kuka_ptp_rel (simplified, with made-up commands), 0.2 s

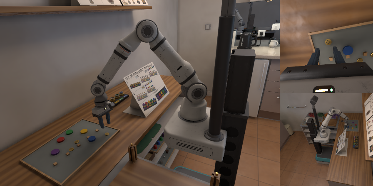R joints -33 31 109 0 40 39, 483 274 74, -1 -1 -100, 11 99 -1, 39. Torso joints 484. Base. Camera -134 900 625, 47 -79 -40, -87 -48 -8

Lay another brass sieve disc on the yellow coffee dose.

PTP_REL {A1 -0.94, A2 0.54, A3 0.32, A4 -0.02, A5 -0.88, A6 0.95}
